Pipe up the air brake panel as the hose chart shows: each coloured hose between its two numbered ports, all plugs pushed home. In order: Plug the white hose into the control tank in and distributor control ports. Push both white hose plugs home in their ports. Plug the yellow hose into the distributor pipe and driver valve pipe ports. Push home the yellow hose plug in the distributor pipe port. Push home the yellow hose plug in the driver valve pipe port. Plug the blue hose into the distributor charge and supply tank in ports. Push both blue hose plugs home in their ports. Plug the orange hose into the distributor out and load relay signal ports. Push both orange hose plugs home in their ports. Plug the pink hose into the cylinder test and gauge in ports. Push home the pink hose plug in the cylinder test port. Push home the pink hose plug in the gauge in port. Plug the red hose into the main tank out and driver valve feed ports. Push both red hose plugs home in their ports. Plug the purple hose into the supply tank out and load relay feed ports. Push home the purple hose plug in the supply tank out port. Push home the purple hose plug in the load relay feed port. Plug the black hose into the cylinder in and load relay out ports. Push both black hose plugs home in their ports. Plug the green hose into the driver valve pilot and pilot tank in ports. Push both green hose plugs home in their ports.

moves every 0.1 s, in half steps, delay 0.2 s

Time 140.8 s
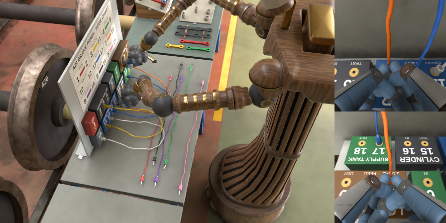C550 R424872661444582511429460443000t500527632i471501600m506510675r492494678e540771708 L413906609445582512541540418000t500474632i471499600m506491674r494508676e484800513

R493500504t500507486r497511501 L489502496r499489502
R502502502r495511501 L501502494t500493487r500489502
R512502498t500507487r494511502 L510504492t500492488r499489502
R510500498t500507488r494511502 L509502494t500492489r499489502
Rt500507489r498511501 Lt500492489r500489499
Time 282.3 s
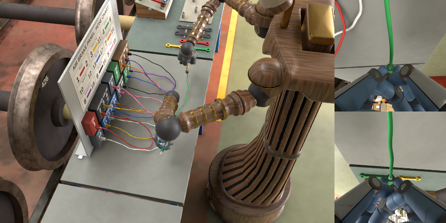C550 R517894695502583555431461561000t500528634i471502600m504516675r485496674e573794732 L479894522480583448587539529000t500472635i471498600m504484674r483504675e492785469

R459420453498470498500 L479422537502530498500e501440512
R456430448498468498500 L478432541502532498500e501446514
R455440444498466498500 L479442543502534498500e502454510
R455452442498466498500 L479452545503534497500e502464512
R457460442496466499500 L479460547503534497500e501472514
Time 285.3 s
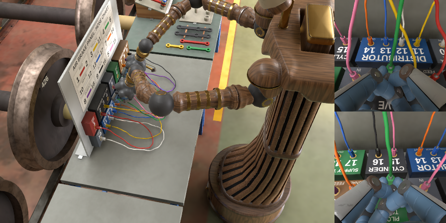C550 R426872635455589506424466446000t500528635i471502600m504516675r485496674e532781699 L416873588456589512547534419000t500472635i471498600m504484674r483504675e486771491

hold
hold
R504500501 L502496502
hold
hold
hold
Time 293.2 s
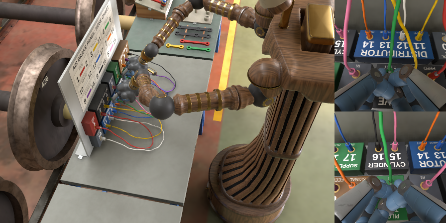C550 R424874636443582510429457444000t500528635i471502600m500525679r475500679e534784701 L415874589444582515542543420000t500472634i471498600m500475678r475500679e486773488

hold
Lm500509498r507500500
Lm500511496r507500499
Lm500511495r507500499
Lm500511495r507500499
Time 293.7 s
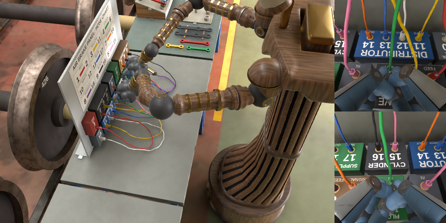C550 R425874636443582510429457444000t500528634i471502600m500525679r475500679e534784701 L415874589444582515542543420000t500472635i471498600m500483678r482500679e486773488

Lm499511495r507500499
Lm499511495r505500500
Lm499511495
Lt500493487m499512495
Lm499512494
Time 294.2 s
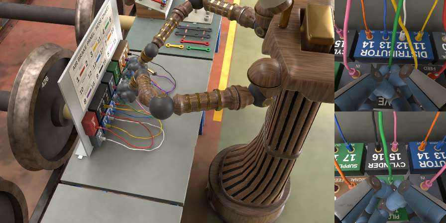C550 R425874636443582510429457444000t500528635i471502600m500525679r475500679e534784701 L415874589444582515542543420000t500473635i471499601m501486677r487500680e486773488

hold
Rm500493500r507500500 Lm499513493
Rm500491498
Rm500490497r507500500
Rm500489495r507500499
Rm500489495r507500499 Lt500493487
Rm500489495r507500499
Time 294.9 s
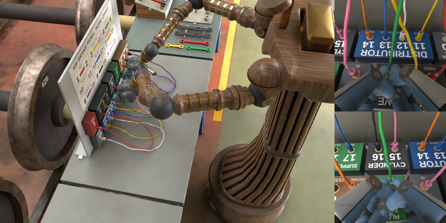C550 R425874636443582510429457444000t500528634i471502600m500517678r482500679e534784701 L415874589444582515542543420000t500473634i471499602m501487677r487501681e486773488

Rm499489495r506500499
Rm499489495r505500499 Lt500493486
Rm499488495 Lt500493487
Rm499488494 Lt500493488
Rt500507487m499488494
Rm499487493
Lt500493487
hold
R498498500 L498498500
R492498502 L490498502t500493486
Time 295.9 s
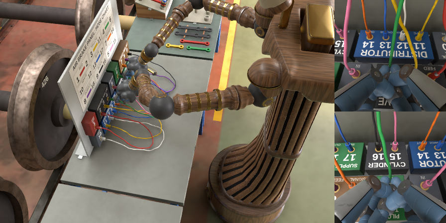C550 R425874636443582510429457444000t500527634i471501600m501514678r486500680e534784701 L415874589444582515542543420000t500473634i470499601m501487677r487501681e486773488

R486498503 L484498503t500493487
R483496506 L480496502t500493488
R481496506m496488494r503504500 L480496502m498511495
R479496508t500507486r502508500 L478496501500500500500m495511495r499492500
R477496509r499511501 L475496499t500493486r496489501
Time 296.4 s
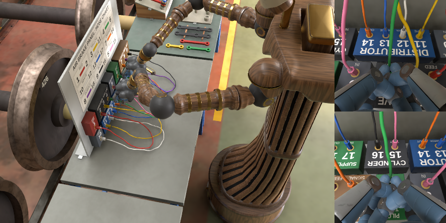C550 R422873636443582509429457444000t500527633i471501601m503512676r491496678e533784700 L412873589444582515542543420000t500474633i471499601m503489675r492505678e486773489

R478496511r495511503e492498490 L475496499r492489504
R478496511t500507488r491511505 L475496499r488489506
R477494509r486511506 L475494499t500493487r487489507
R477496505 L476496501t500492488r488489506
R478500503 L477498505e499500513
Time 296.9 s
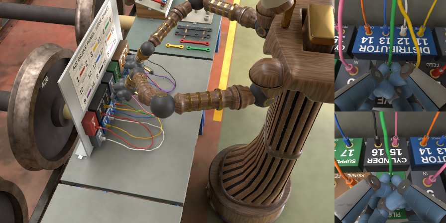C550 R420872637444582509429458444000t500526632i471501601m507510674r493494678e532784699 L410873590445582515542543420000t500474632i471499600m506491674r492506677e486774491

R484500503t500507486r500508500 L484500503t500492488r500492500
R489500506r499511502 L487500499t500493486r501489501
R495502505t500507488r500511502 L493502497
R509504502 L507502494
R512504499t500508489r498511502 L511504496t500493488r499489501
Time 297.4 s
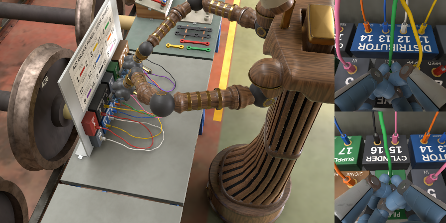C550 R418872638444582509429458444000t500526632i471501600m506510675r492494678e531784698 L408872590445582515542543420000t500474632i471499601m505490675r491506678e485773492

Rt500508488r498511500 Lr500489500
hold
L502500498
hold
Lt500493486m500493500r493500501
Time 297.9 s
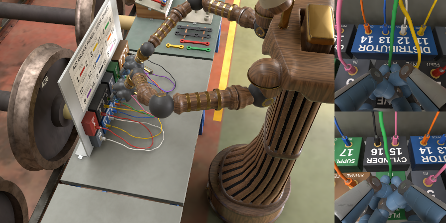C550 R419873637443582509429457444000t500527633i471502601m503513677r488498680e532784700 L409873590444582515542543420000t500473632i471499601m502487677r488502681e485773491

Lt500493487r493501501
Lm501493501r493502501
Lt500493488m501493500r493501501
Lt500493488m500493500r493500500
Lt500493488m499493500r493499500
Lm498493501r494498500
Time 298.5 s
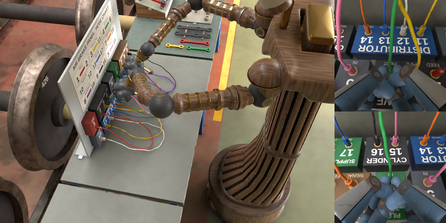C550 R419873637443582509429457444000t500527633i471502601m502514677r488499680e532784700 L409873590444582515542543420000t500473634i471498600m503480677r480503682e486773490

Lm498496501r496498499
Lm499499501
Lm499501501r500499498
hold
hold
Rt500507489m500507501r493500501
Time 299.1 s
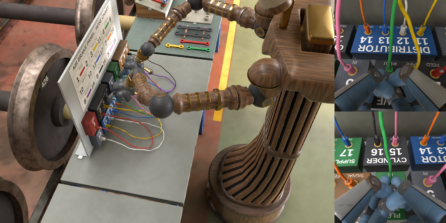C550 R419873637443582509429457444000t500527633i471502600m502514677r487499680e532784700 L409873589444582515542543420000t500472634i471498601m500473679r473500679e486773490

Lr499500500
R500500502500500500500m500507500
Rt500506488m499507500r493500501
R502498500m498507500r493500500
Rt500506488m497507500r493500500
Rm496507500r496500500
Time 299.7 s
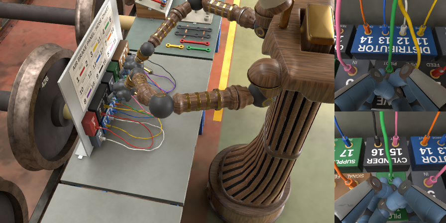C550 R419873638443582509429457444000t500528634i471502601m503518676r480499681e532784700 L409873590444582515542543420000t500472636i471498600m500473679r473500679e486773490

Rm496507500
R502498500m499507502r499501499
Rm501503503
Rm501499502r499501499
Rm500498502
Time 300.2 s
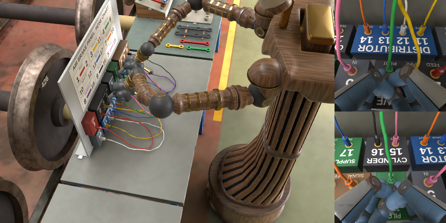C550 R419873638443582509429457444000t500528635i471502600m499527675r474499681e532784700 L409873589444582515542543420000t500472635i471498600m500473679r473500679e486773490

R506496499t500507486r499500499 L506496499
R520482496e500486502 L519482494
R540464494e509474512 L538464488e505472487
R566452492e522470526 L563454480e511460473
R589452493e530468535 L582452472e516462460
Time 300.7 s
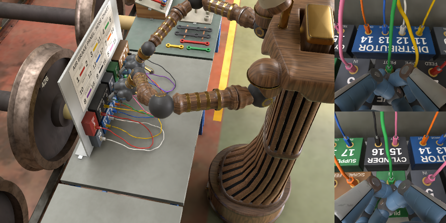C550 R422871637443582509429457444000t500528634i471502600m500527679r473500679e533783700 L411871589444582515542543420000t500472635i471498600m500473679r473500679e486772489

R600460497e537472537 L593460464e519466453
R601470503e539476539 L591468456e522470448
R596478520e548480543 L579478440e526472441
R589484542e560482551 L565486423e533474434
R577488565e571482554 L544488411498500498500e539476426
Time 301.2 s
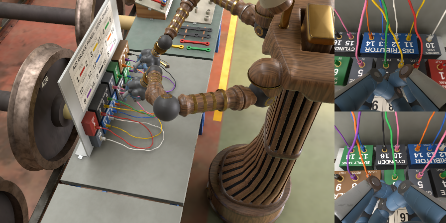C550 R447860637443581509429457444000t500528635i471502600m500527679r473500679e543773711 L434860579444581515542544420000t500472635i471498600m500473679r473500679e491760476

R568492580502500498500e579484555 L528492400e546480421
R558496590e583484552 L517496396e552482419
R553498593e586484547 L510498394e556482425
R551498594502500498500e589484542 L508498394498500500500e558480428
R551498594e589484536 L508498394e561480432
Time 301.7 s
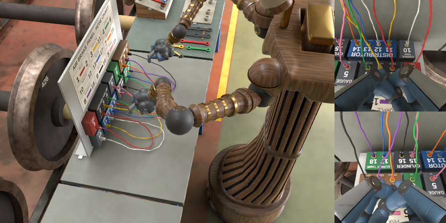C550 R466857658443582510429458444000t500528634i471502600m500527679r473500679e565768727 L443857552444582514542543420000t500472634i471498601m500473679r473500679e504753454

R551498594e591482532 L508498394498500498500e568504424
R551496594502500500500e591480526 L510496394e573520419
R550496592e588480520 L510498394e574506433
R550496590e585478515 L507498396498500500500e569486451
R546498582e575482508 L507498407e562482462
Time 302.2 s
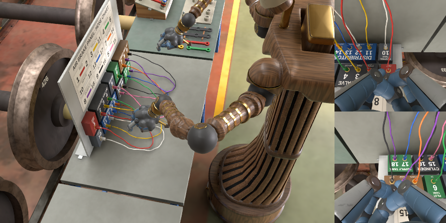C550 R479857684444582511429459443000t500528636i471502600m500527679r473500679e592762737 L445857522444582513542541419000t500472635i471498600m500473679r473500679e524752432

R538498572502502500500e560484504 L506496421e556500464
R528500555e541486501 L504498442e544522466
R520500537 L503500458e530518477
R510498516 L501500477e512504491
R505498503
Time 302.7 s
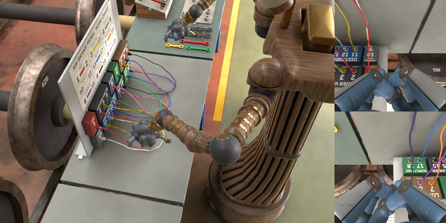C550 R490857703444582512428459443000t500528634i471502600m500527679r473500679e613757740 L447857501444582513542541419000t500472634i471498601m500473679r473500679e542751419

hold
hold
hold
hold
R502498500t500474529i545499574m500498500r502500500 Lt500526529i545501574m500502500r503500499
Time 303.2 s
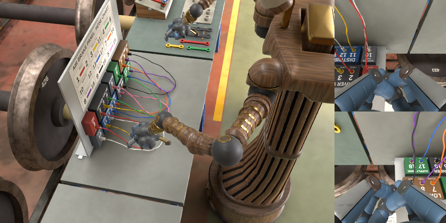C550 R490857705444582512428460443000t500528636i471502600m500527679r473500679e615756740 L446857499444582512542541419000t500472636i471498600m500473679r473500679e544751418

Rt500445544i551500574m500503500r496500500 Lt500555542i550501574m500497500r497500499
Rt500448534i558499561m500509500r490500500 Lt500555534i558501561m500491500r491500500
Rt500462512i545500526m500515500r485500500 Lt500538511i545500525m500485500r485500500
Rt500477503i537499511m500518500r483500500 Lt500524503i538500511m500482500r483500500
Rt500481501i527499505m500515500r485500500 Lt500518501i527500505m500485500r485500500
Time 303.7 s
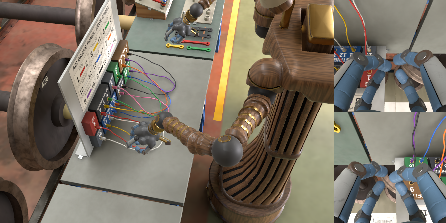C550 R490857705444582512428460443038t500474677i518501672m500532679r468500679e615756740 L447857499444582512542541419040t500527677i517500671m500468678r468500679e544751418

Li518500503
Rt500493500
hold
Rt500499500
hold
hold
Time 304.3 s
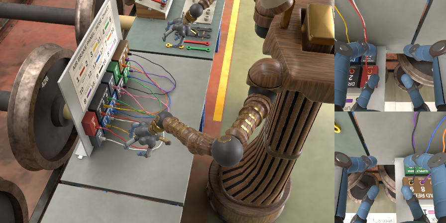C550 R490857705444582512428460443079t500450679i550500679m500549679r450500679e615756740 L447857499444582512542541419079t500549679i550500679m500451678r451500679e544751418

hold
hold
hold
R500500500
hold
R502498500
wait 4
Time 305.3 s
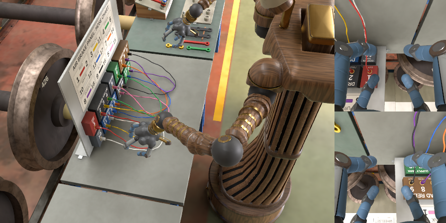C550 R490857705444582512428460443079t500450679i550500679m500549679r450500679e615756740 L447857499444582512542541419079t500549679i550500679m500451678r451500679e544751418

hold
hold
hold
hold
hold
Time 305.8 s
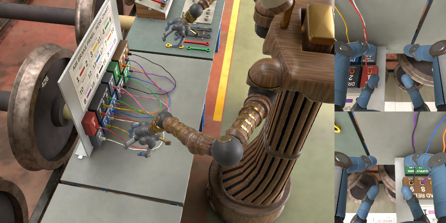C550 R490857705444582512428460443079t500450679i550500679m500549679r450500679e615756740 L447857499444582512542541419079t500549679i550500679m500451678r451500679e544751418

done
